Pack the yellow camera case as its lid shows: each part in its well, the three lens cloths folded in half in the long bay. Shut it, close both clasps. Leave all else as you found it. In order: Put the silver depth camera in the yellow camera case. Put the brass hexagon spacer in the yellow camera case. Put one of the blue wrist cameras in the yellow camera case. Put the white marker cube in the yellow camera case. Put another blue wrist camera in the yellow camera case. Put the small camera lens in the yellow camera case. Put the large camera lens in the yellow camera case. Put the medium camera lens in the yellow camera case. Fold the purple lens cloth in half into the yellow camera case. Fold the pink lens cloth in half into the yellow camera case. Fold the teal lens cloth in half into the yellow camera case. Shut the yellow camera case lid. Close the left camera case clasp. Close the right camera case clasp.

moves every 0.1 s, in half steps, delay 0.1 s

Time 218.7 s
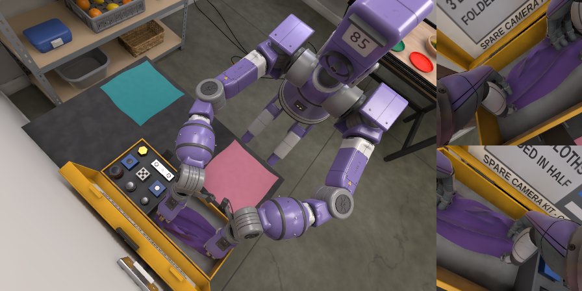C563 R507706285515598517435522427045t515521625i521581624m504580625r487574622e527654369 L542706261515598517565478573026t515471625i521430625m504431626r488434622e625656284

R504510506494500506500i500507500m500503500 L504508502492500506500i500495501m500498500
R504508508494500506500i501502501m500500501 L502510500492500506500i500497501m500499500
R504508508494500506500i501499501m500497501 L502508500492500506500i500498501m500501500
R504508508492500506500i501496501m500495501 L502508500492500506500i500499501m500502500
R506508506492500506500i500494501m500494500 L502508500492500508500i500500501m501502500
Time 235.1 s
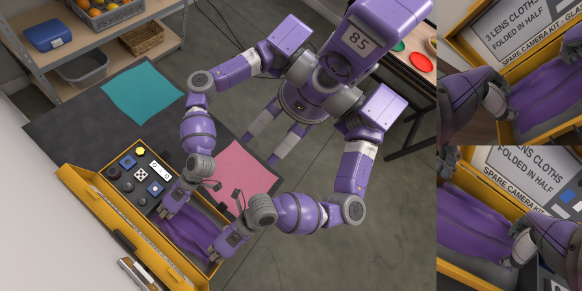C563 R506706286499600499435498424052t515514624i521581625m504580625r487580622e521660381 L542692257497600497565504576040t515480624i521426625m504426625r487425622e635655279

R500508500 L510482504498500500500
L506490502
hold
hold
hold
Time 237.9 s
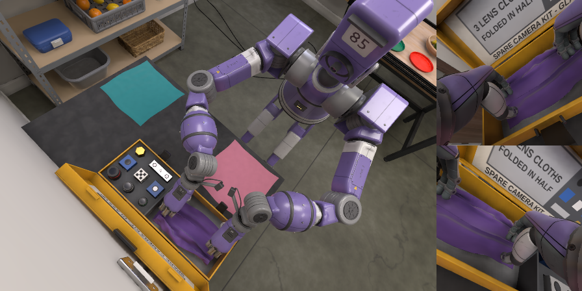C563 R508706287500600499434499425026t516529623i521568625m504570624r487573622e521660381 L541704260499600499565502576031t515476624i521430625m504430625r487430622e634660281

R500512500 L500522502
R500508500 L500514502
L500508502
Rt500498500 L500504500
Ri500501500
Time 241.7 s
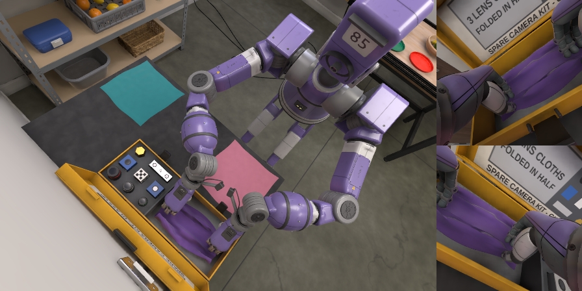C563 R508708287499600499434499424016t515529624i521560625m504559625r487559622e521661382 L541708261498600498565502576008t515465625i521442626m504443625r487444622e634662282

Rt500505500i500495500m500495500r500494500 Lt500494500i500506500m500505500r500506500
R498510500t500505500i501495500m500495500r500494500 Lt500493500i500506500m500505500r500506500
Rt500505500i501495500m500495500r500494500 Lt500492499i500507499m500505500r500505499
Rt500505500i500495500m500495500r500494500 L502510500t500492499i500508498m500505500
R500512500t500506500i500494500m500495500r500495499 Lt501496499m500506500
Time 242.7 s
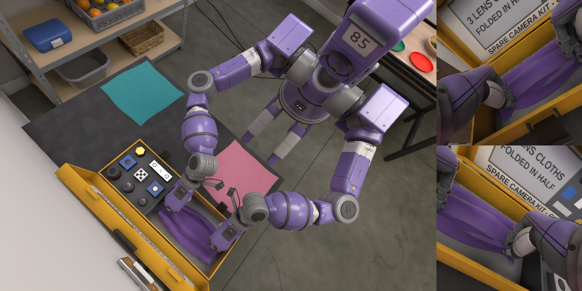C563 R508708287499600499435499424000t515537625i521552626m504549625r487547621e521661382 L542707262498600499565502576000t514458625i522450626m505450625r487453621e634662282

R498510500
hold
hold
R498506502 L500506496
R498500502t504534483 L500500496
R498492500 L502494498
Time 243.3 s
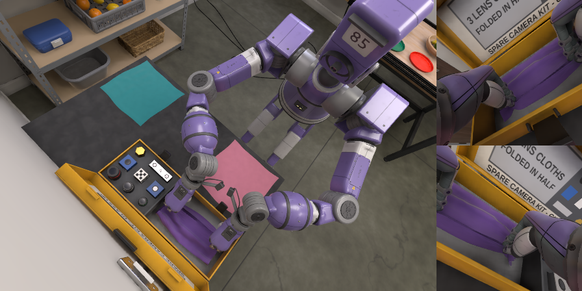C563 R508708287499600499435499424000t515539625i522550626m505548625r487547621e521661382 L542707261499600499565502576000t513457625i522451625m505450625r487453621e634662282

R498484500 L502486498t506468484
R500476500 L500476500t506472485
R500472500 L500472500
R498472500 L500472500
R500474500 L500472500t506473485
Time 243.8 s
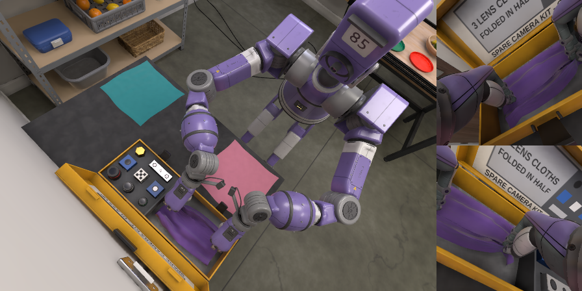C563 R508702287499600499434499424000t515539625i522550626m505548625r487547621e520658382 L542702261499600499565502576000t513451623i522452625m504449626r487453621e634660281

R500484500 L500482500t502505501i499499500m500500499r500498500
Lt502506501i499498500r500496500
Lt503499499i499502499m500503498
Lt504482492i498512495m500507497
Lt504482492i499512495
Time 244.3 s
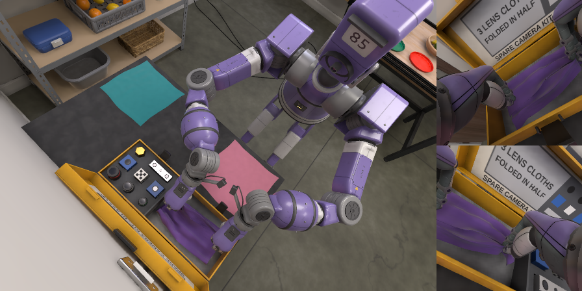C563 R508699287499600499434499425000t515539625i522550626m505548625r487547621e520658382 L542699261499600499565502576000t513454623i522449625m504449625r487449621e634659281

Lt503494497i500505498m500503498
Lt502503500i500499500m500501499
hold
Lt501501500i499501500m500501500
R502498500 L500498500t501501500i501500500m500499500r500499501
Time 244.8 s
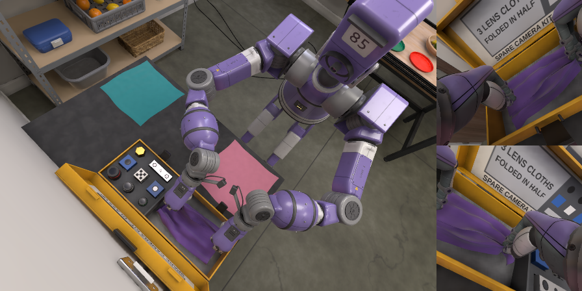C563 R508699287499600499434499425000t515539625i522550626m505548625r487547621e520658382 L542699261499600499565502576000t513454622i522449625m503449625r487449621e634659281

R502490500 L502490498502500502500t501511502i502491502m499491501r500491501
R502482500 L506478498504500504500t501524502i501479502m499478503r500480501
R504472500 L510468496506500504500t501525501i500475501m500477501r500475500
R504466500 L512462496508500506500t500521500i499483500m501486499r500483499
R506460500502500500500 L512460496510500508500t500511500i498490499m502492498
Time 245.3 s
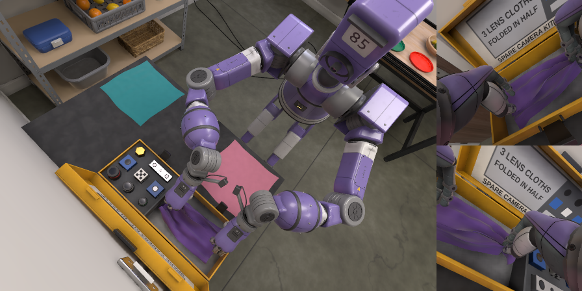C563 R509695287499600499434499425000t515539625i522550626m505548625r487547621e520655381 L543694261496600502565501576034t514477624i523428627m502428627r487427622e637657279

R506458500 L514464496512500510500i499497499
R506458500 L512470496512500512500t501501500i499499499
R506458500500500498500e496476494 L510476496512500514500
R508460498e496474494 L510480496514500514500t501499500i499500499m500501499e528498492
R506458498 L510482494514500514500e530496492
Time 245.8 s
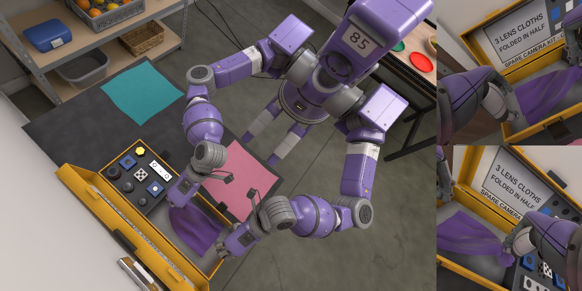C563 R510684287500600500434500425000t515539625i522550626m505548625r487547621e519650380 L546685260485598512565500576047t514484624i522423626m504422626r487423621e643656277

R508458496 L510482494514500516500
R508460496 L510484496514500516500
R508460496 L510486496514500516500
R508458494 L510484496514500516500
R508458494 L510484496514500514500
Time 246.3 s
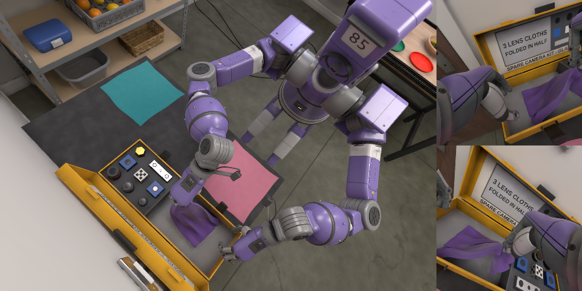C563 R513673286500600500434500424000t515539625i522550626m505548625r487547621e519644377 L548681260471593525565500576045t515484624i521423625m504424625r487423621e651658276

R508460494 L510484496512500514500
R508460494 L510484496512500516500
R508458494 L510486496514500516500
R508458496 L510484494514500516500
R506458496 L510484494514500514500
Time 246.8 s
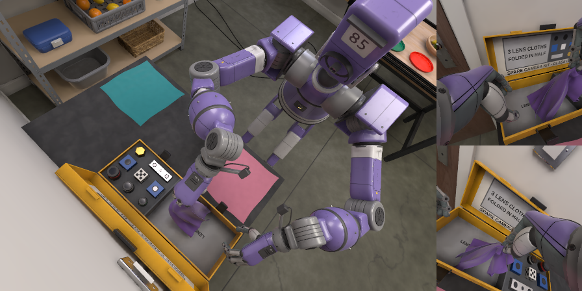C563 R515662285500600500434500425000t515539625i522550626m505548625r487547621e521638374 L550676259459584536566500576045t515484624i521423625m504424625r487423621e657660277

R508458494 L510484496514500514500
R508460494 L508486496514500516500
R508460496 L508486498514500516500
R506460496e506466494 L506486500512500514500
R506458498e508470490 L504486500512500516500
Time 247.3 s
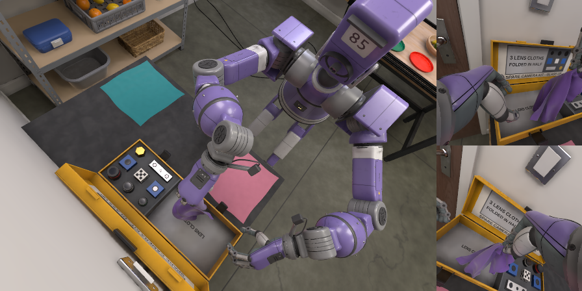C563 R517651284500600500434500425000t515539625i522550626m505548625r487547621e523631371 L552671258448572545565500576045t515484624i521423625m504424625r487423621e661662277

R506458498e508470492 L504490502514500516500
R506458498e510474490 L504490502514500514500
R504458500 L502490504514500514500
R504458502 L500488504514498516500
R502462502 L500496506514500516500
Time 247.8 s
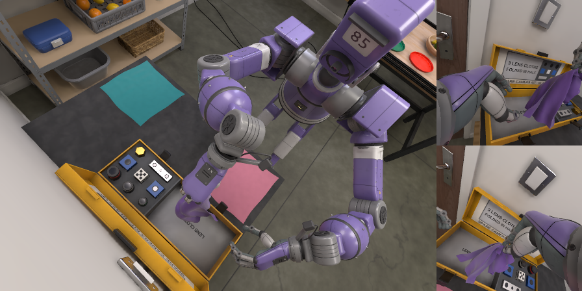C563 R518639283500600500434500425000t515539625i522550626m505548625r487547621e525625369 L552668259439558553565500576045t515484624i521423625m504424625r487423621e664665279

R504456500 L500488506514500516500
R504458500 L502490506514500514500
R504460502 L502490506512500514500
R504466502 L500492504510500514500
R502474500 L500494504508500510500
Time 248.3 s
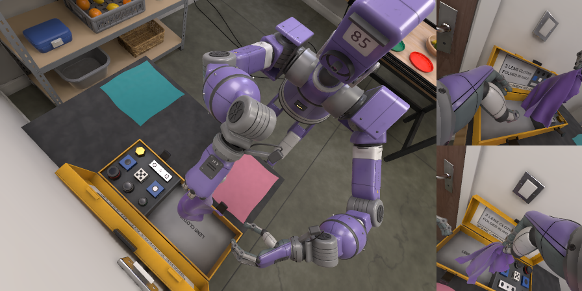C563 R519628284500600500434500424000t515539625i522550626m505548625r487547621e528618367 L552664261431542559565500576045t515484624i521423625m504424625r487423621e666670281

R500484500 L500496502506500506500
R500492500
hold
hold
hold
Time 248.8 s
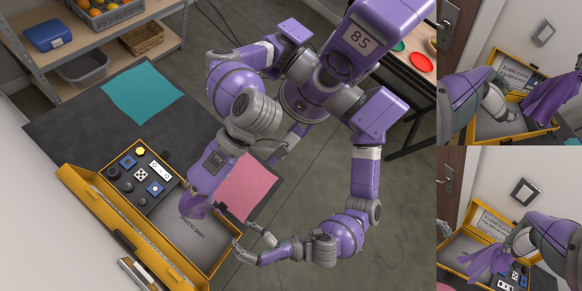C563 R519625284500600500434500425000t515539625i522550626m505548625r487547621e529616366 L552664262430537561565500576045t515484624i521423625m504424625r487423621e666670282

hold
hold
hold
hold
hold
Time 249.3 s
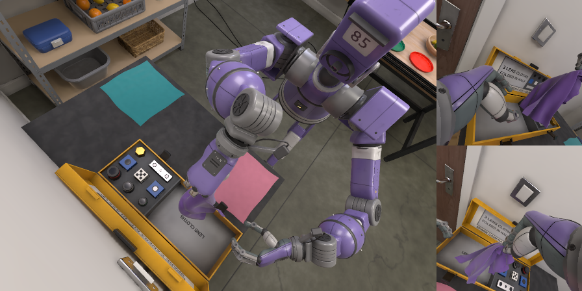C563 R519625284500600500434500425000t515539625i522550626m505548625r487547621e529616366 L552664262430538561565500576045t515484624i521423625m504424625r487423621e666670282

hold
hold
hold
hold
hold
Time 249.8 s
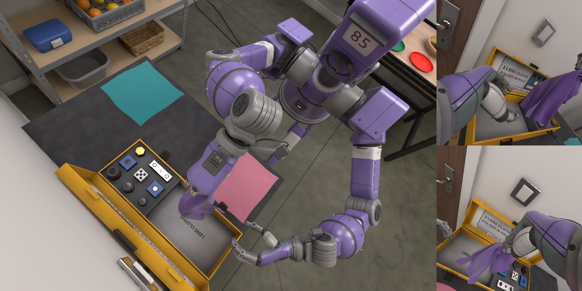C563 R519625284500600500434500425000t515539625i522550626m505548625r487547621e529616366 L552664262430538561565500576045t515484624i521423625m504424625r487423621e666670282

hold
hold
hold
hold
hold
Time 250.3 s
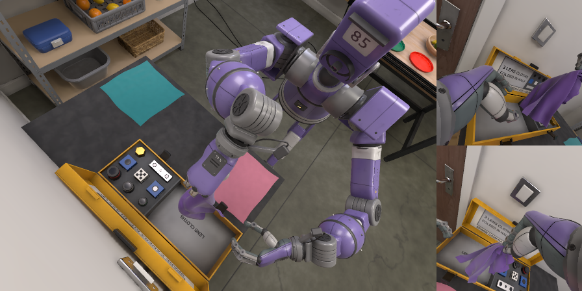C563 R519625284500600500434500425000t515539625i522550626m505548625r487547621e529616366 L552664262430538561565500576045t515484624i521423625m504424625r487423621e666670282

L496498502502500496500
L490496504502502490500
L484494506504504484500
L478492508506504478500
L474492510506506476500
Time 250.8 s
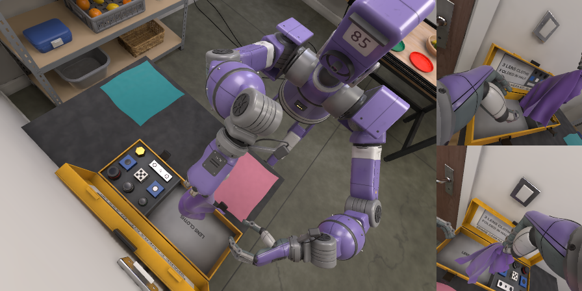C563 R519625284500600500434500425000t515539625i522550626m505548625r487547621e529616366 L549663263436543564566490574045t515484624i521423625m504424625r487423621e661666280

L474492510506506474500
L472494510506506474500
L472492510506506474500
L474492510506504474500
L476496512506504476500
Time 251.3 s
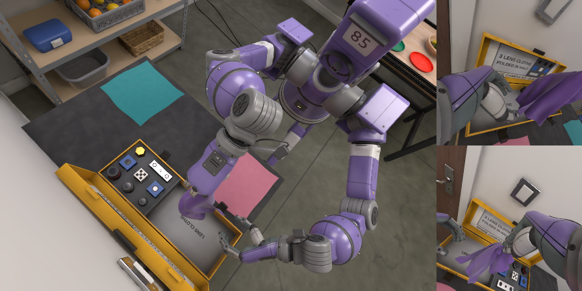C563 R519625284500600500434500425000t515539625i522550626m505548625r487547621e529616366 L543661266451552570566470569045t515484624i521423625m504424625r487423621e647657277

L476502516504504480500
L478510520502502488500
L482516524502502494500
L484520528
L484520528
